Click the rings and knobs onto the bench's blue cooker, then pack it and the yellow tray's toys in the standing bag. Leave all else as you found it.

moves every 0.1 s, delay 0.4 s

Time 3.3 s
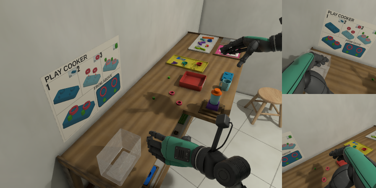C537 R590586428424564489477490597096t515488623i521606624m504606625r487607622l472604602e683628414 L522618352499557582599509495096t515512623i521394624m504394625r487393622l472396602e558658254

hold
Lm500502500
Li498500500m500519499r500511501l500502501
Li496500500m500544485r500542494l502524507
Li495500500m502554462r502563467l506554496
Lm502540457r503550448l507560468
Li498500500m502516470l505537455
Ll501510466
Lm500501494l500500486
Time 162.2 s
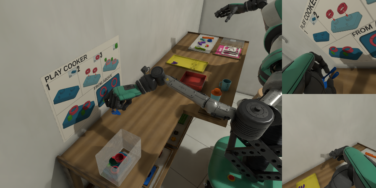C537 R626586569424564487475490596096t515488623i521606624m504606625r487607622l472604602e720628558 L472627390463591482586541530007t518469607i518439608m507455565r490457557l479459552e580603356

L507500463506476486500
L506501467507477487500
L505503474505483490500
L504505480503488493500
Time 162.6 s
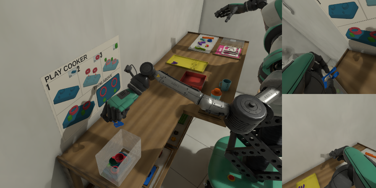C537 R626586569424564487475490596096t515488623i521606624m504606625r487607622l472604602e720628558 L475627372489598483576520563007t518469607i518439608m507455565r490457557l479459552e575601361

L503509486501494496500t499498499
L503511492t499499499i501504498m500501501r500501501l500500501
L502508496m500501502r500501502
Li500504498l500501502
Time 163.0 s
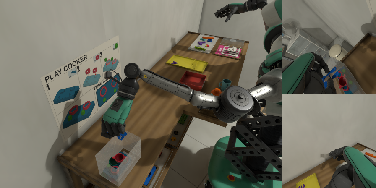C537 R626586569424564487475490596096t515488623i521606624m504606625r487607622l472604602e720628558 L478627360508599491557503582007t518469607i518439608m507455565r490457557l479459552e571599369

Lm500500502r500500502
hold
L500500500
L500501499498500497500
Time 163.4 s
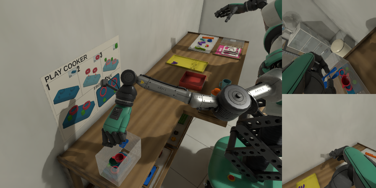C537 R626586569424564487475490596096t515488623i521606624m504606625r487607622l472604602e720628558 L479631356512599493553500585006t518469607i519439608m507456566r490458559l478459553e570600370

L501501500496500493500
L502500501495500492500
L502500500495500493500
L501505500497500496500
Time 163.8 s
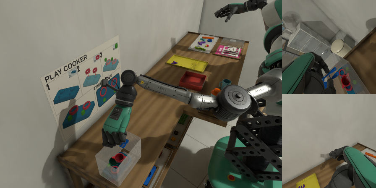C537 R626586569424564487475490596096t515488623i521606624m504606625r487607622l472604602e720628558 L479631356512599492553500585007t517469607i518439608m507456568r490458560l478460554e570600370

L500511501
L500517500
L499521500
L499525500
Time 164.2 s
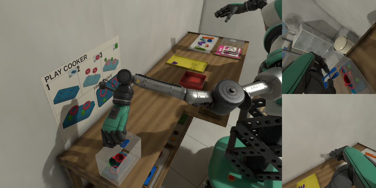C537 R626586570424564487475490596096t515488623i521606624m504606625r487607622l472604602e720628558 L480632356522597486553500585007t517469607i518439608m507456568r490458560l478460555e567598376

L499526501
L500522500
L501517500
L501511500
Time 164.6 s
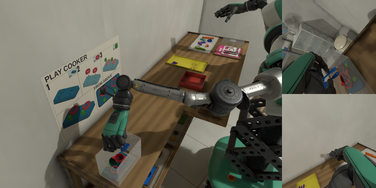C537 R626586569424564487475490596096t515488623i521606624m504606625r487607622l472604602e720628558 L480638356523596485553500585007t517469607i518439608m507456568r490458560l478460555e567601377

L501507500
hold
hold
hold
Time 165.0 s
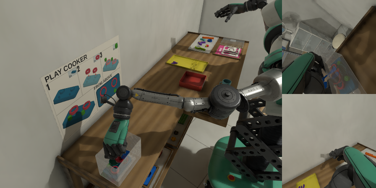C537 R626586569424564487475490596096t515488623i521606624m504606625r487607622l472604602e720628558 L480648356523596485553500585007t517469607i518439608m507456568r490458560l478460555e568605377

Lt500499499i501502499
Lt500499500i500501500
Lt500501500i500499500
Lt500502500i500498500
Lt500503501i500497500
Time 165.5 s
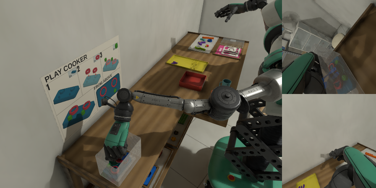C537 R626586569424564487475490596096t515488623i521606624m504606625r487607622l472604602e720628558 L480650356523596485553501585007t517469607i518439608m507456568r490458560l478460555e568606377

Lt500505501i499494500m500500502r500500501l500500501
Lt500504500m500500504r500500502l500500502
Lm500500505
Lt500500499r500500502l500500502
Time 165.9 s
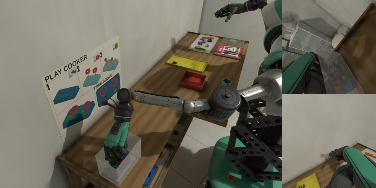C537 R626586569424564487475490596096t515488623i521606624m504606625r487607622l472604602e720628558 L480650356523596485553500585008t518470607i518438608m507456568r490458560l478460555e568606377

Lm500500502r500500502
L500498499m500500501l500500502
L500494499r500500502
L500486500m500500501l501500501
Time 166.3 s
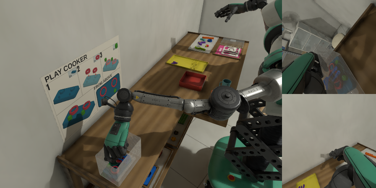C537 R626586569424564487475490596096t515488623i521606624m504606625r487607622l472604602e720628558 L480650356523596485553500585016t518475607i517432608m507456572r490458562l478460556e568606377

L500476500r500501501
L500467500r500501501l501501501
L500460500
L501460500
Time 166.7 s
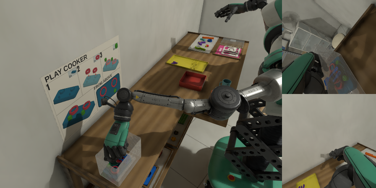C537 R626586569424564487475490596096t515488623i521606624m504606625r487607622l472604602e720628558 L480649356523596485553500585015t518474607i517432608m507456574r490458564l478460558e568605377

L501466500500500499500
L500478500
hold
L500498499
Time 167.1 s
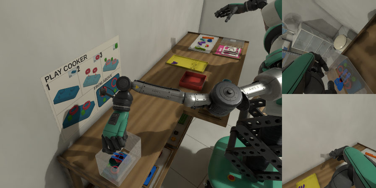C537 R626586569424564487475490596096t515488623i521606624m504606625r487607622l472604602e720628558 L480633356523596485553500585015t518474607i517432608m507456574r490459566l479461559e567599377

hold
hold
Lt500501501i500498502m500500501
Lt500506508i500491510m499499511
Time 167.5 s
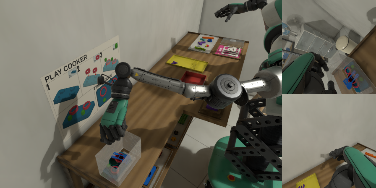C537 R626586570424564487475490596096t515488623i521606624m504606625r487607622l472604602e720628558 L480626356523596486553500585015t518474607i517432608m507456574r490459566l479461560e566596379

Lt500519516i501477516m498486534
Lt499529516i504469513m499464546
Lt501528508i506477506m501443536
Lt498519500i505490500m502453515
Lt498509498i503496499m501473502
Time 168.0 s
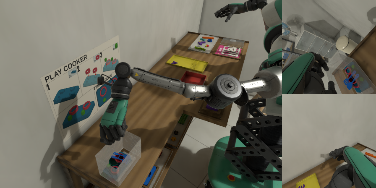C537 R626586569424564487475490596096t515488623i521606624m504606625r487607622l472604602e720628558 L480626356523596485553500585019t518476609i517429612m506456578r490459566l479461560e566596379

Lm500490499
hold
L504500498498500501500e504501488
L512499494495501501500
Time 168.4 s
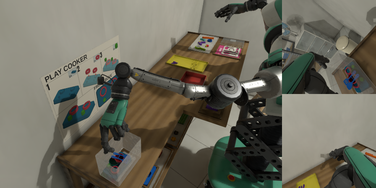C537 R626586569424564487475490596096t515488623i521606624m504606625r487607622l472604602e720628558 L480626356523596485553500585093t517508624i522398626m506403626r490459566l479461560e566596379

L522499487492502501500
L529499483490503501500
L531500483489503501500
L526499487491503501500
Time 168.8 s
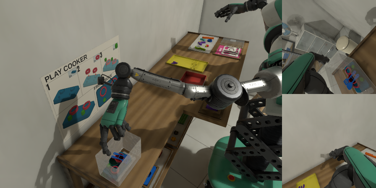C537 R626586570424564487475490596096t515488623i521606624m504606625r487607622l472604602e720628558 L481626356523596484553501585096t515512623i523395624m506394625r490459566l479461560e567596377

L517499492494502500500
L508499496
L502500499
hold
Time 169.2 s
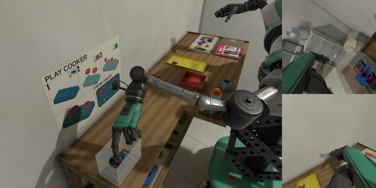C537 R626586569424564487475490596096t515488623i521606624m504606625r487607622l472604602e720628558 L491626349520593469556515581096t515512623i523395624m506394625r490459566l479461560e577600360

L500500500500500500500
hold
B500497496
B499487484
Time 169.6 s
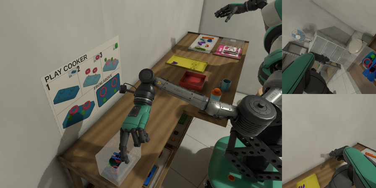C537 R626586569424564487475490596096t515488623i521606624m504606625r487607622l472604602e720628558 L496626346519591464557519580096t515512623i523395624m506394625r490459566l479461560e581599355

B498474467
B498462452
B497454441
B495449435
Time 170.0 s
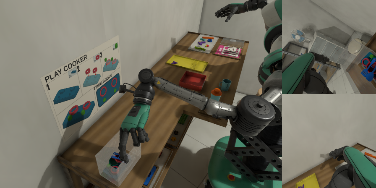C537 R628586570424564488476489596096t515488623i521606624m504606625r487607622l472604602e720628558 L495627348519591464558519579096t515512623i523395624m506394625r490459566l479461560e581599355

B495449434
B496453439
B497460449
B498471463
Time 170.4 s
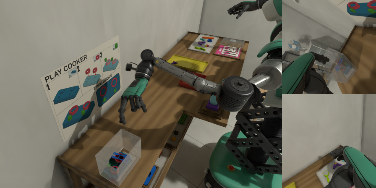C537 R658586592423564499491490599096t515488623i521606624m504606625r487607622l472604602e744628564 L493626393513591461570519569096t515512623i523395624m506394625r490459566l479461560e578599382

B499484479
hold
hold
hold
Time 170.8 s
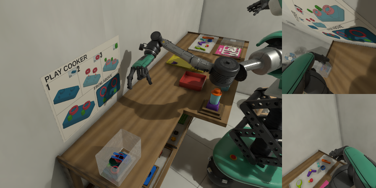C537 R697587610424563513508490599096t515488623i521606624m504606625r487607622l472604602e780628567 L500625443506591459581520556096t515512623i523395624m506394625r490459566l479461560e582599421

hold
hold
hold
hold
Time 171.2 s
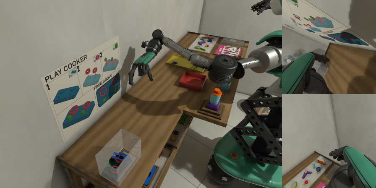C537 R699586609424564514510489599096t515488623i521606624m504606625r487607622l472604602e783628566 L499626445506591460581519555096t515512623i523395624m506394625r490459566l479461560e582599424

hold
hold
L501498501t500496501i500501500m500501500
L501492506t500490501i500506501m500507500
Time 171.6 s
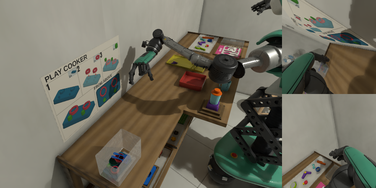C537 R699586610424564514510490599096t515488623i521606624m504606625r487607622l472604602e783628567 L500626445505591460581519555096t515512623i523395624m506394625r490459566l479461560e582599424

L501488512500501500500t500485501i500511501m500512500
L502491516497508501500t500487500i500513500m500512500
L504498519494517502500t499489500i500511500m500512500
L505503524493522503500i500509500m500511500
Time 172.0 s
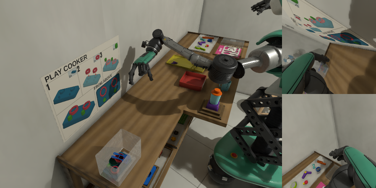C537 R699586610424564514510490599096t515488623i521606624m504606625r487607622l472604602e783628567 L500625446505591460581519555096t515508624i523397625m506396625r490459566l479461560e582599424

L506506530492525503500m500505500
L507508534492526503500t500497500i501500500m501500500
L507509535492526503500t501493500i500501500m500501500r500500499l500500499
L507509535492526503500t501500500i500501500m500502500r500500501l500499500
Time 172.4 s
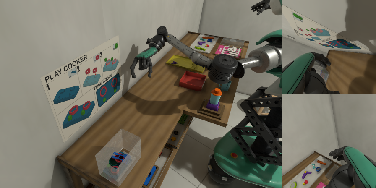C537 R699586610424564514510490599096t515488623i521606624m504606625r487607622l472604602e783628567 L500623453496589454589524539068t515493624i523411625m506410625r490459566l479461560e582599424

L508509534492526503500t500498500i500503500r500501500l500499500
L509509534492526502500t500503500i500501500r500500501l500500501
L509509534492525501500
L511510538492525499500
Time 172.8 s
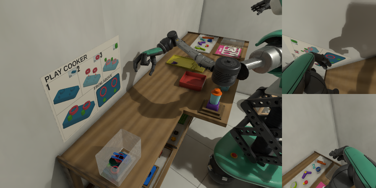C537 R699586610424564514510490599096t515488623i521606624m504606625r487607622l472604602e783628567 L503626469470581449595532494058t515488624i524415626m506414625r490459565l479461559e584600419

L513510541492526496500
L514510541492526495500
L515510539493526495500
L517510538493526495500
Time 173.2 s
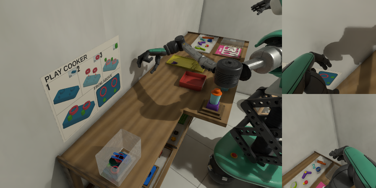C537 R699586609424564514510490599096t515488623i521606624m504606625r487607622l472604602e783628567 L506630485450574455584530456060t515490624i524416626m506415625r490460566l479461560e585600417

L518510538492526495500e497499506
L519510538492526495500
L521509537492526496500
L523510537492526496500
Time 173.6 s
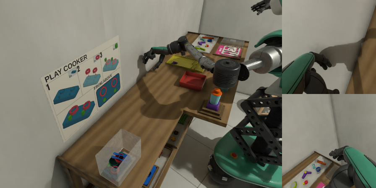C537 R699586610424564514510490599096t515488623i521606624m504606625r487607622l472604602e783628567 L513635503440573467562517424060t515490624i524416626m506415625r490460566l479461560e584602419

L524510536492525495500
L525510536492525495500
L526510534492525494500
L524508530492521488500
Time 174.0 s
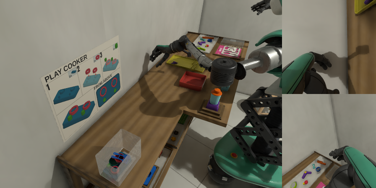C537 R699586610424564514510490599096t515488623i521606624m504606625r487607622l472604602e783628566 L520638518434573480534504406060t515490624i524416626m506415625r490460566l479461560e583602422

L520506526490518483500
L519505525490517480500
L520506525490516480500
L521506525490516480500
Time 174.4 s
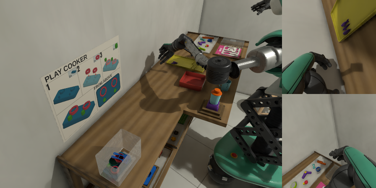C537 R699586610424564514510490599096t515488623i521606624m504606625r487607622l472604602e783628566 L532643533436577495497491400060t515490624i524416626m506415625r490460566l479461560e581604429

L522506525489516480500e500499549
L521506524489516480500e504497553
L518505522490516481500
L513505517492513483500
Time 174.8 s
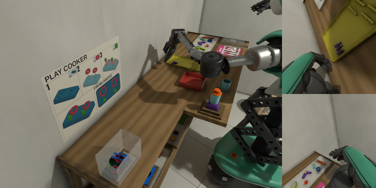C537 R699586610424564514510490599096t515488623i521606624m504606625r487607622l472604602e783628567 L542647545462592494465480408060t515490624i524416626m506415625r490460566l479461560e578606450

L510504512493510487500
L509504509496505493500
L509505508
L505503505
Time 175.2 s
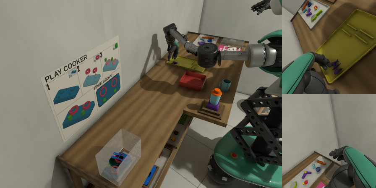C537 R699586610424564514510490599096t515488623i521606624m504606625r487607622l472604602e783628567 L551649554487598485440480423060t515490624i524416626m506415625r490460566l479461560e581604473

L501501502500500501500
hold
hold
hold
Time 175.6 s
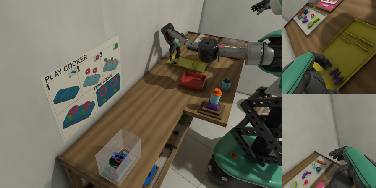C537 R699586610424564514510490599096t515488623i521606624m504606625r487607622l472604602e783628567 L555651558492598482435481426060t515490624i524416626m506415625r490460566l479461560e584604480

L500501499
L500502500
L499504500500501500500
L499505500
L500505500
L500504500
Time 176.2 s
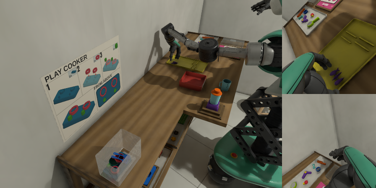C537 R699586610424564514510490599096t515488623i521606624m504606625r487607622l472604602e783628567 L555651558491598482435481426060t515490624i524416626m506415625r490460566l479461560e584604481

L500504500
L500504500500501500500
L500505500
L500505500
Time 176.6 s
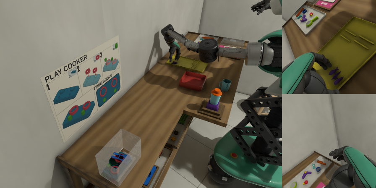C537 R699586610424564514510490599096t515488623i521606624m504606625r487607622l472604602e783628567 L554653558491598482434481427060t515490624i524416626m506415625r490460566l479461560e585605481

L500504500
L500504500
L500506499
L500499500
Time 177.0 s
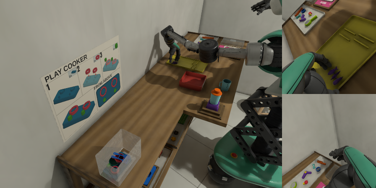C537 R699586610424564514510490599096t515488623i521606624m504606625r487607622l472604602e783628567 L554655558491598482434481428060t515490624i524416626m506415625r490460566l479461560e585606482

L499499499i500499500m500499501
Lm500499501
hold
hold
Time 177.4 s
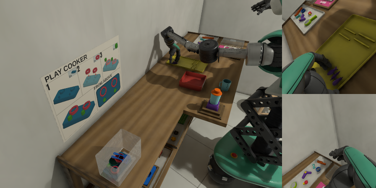C537 R699586609424564514510490599096t515488623i521606624m504606625r487607622l472604602e783628566 L555656558491598483434482427059t515490624i523417625m506417624r490460566l479461560e585606482

hold
L497500496
L494500493499499500500
L494499491499493500500
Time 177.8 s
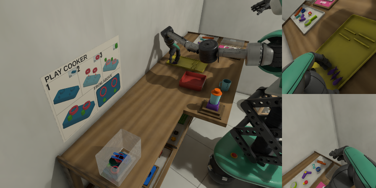C537 R699586610424564514510490599096t515488623i521606624m504606625r487607622l472604602e783628567 L555656558491598483434481428060t515490624i524416625m506416625r490460566l479461560e585606482

L495499491500488500500
L497500493500489500500
L498500495500493500500
L500500497500494500500
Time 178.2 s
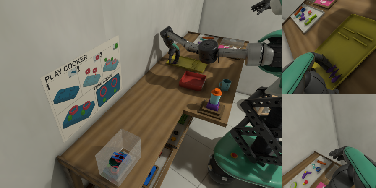C537 R699586610424564514510490599096t515488623i521606624m504606625r487607622l472604602e783628567 L553656556491598482435481426060t515490624i524416625m506415626r490460566l479461560e585606481

L500501497500493500500
L501502497500492500500m500501499
L501502496500491500500
L502501497500490500500
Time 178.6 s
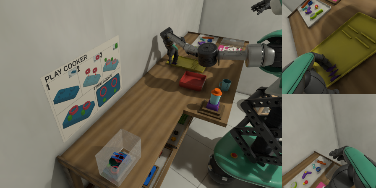C537 R699586610424564514510490599096t515488623i521606624m504606625r487607622l472604602e783628566 L552656553494598481447481417060t515490624i524416625m506415626r490460566l479461560e582608474

L502499497499489500500
L503498497499487500500
L504498498500485501500
L504497497501484503500m500500501e496497481
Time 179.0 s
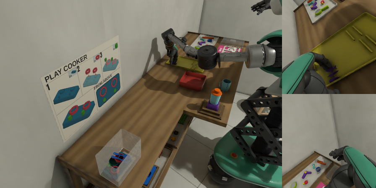C537 R699586610424564514510490599096t515488623i521606624m504606625r487607622l472604602e783628567 L552656552497598481457481412060t515490624i524416625m506416625r490460566l479461560e581609470

L504497497501486507500e496495479
L505497497502490514500
L506499498502494519500
L505499497502499523500
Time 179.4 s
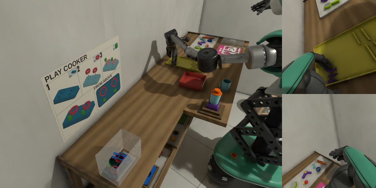C537 R699586610424564514510490599096t515488623i521606624m504606625r487607622l472604602e783628566 L554656551500598480479480404060t515490624i524416625m506415625r490460566l479461560e579609462

L503499497502503525500
L502500496502508525500
L501501496502512524500
L498502496503518522500
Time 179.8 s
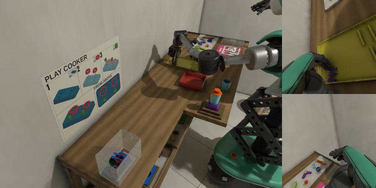C537 R699586610424564514510490599096t515488623i521606624m504606625r487607622l472604602e783628567 L555655550480596482494480402060t515490624i523416625m506415626r490460566l479461560e578608455

L495502495504524518500
L491502494503530512500
L489501495501532506500
L489500497499529504500
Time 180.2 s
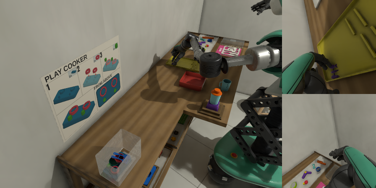C537 R699586610424564514510490599096t515488623i521606624m504606625r487607622l472604602e783628567 L554655549445583491487481403060t515490624i524416625m506416626r490460566l479461560e578607447

L490498500496523502500i501501500e499493500
L493496500494508497500
L497494500492493491500
L499493499488485487500
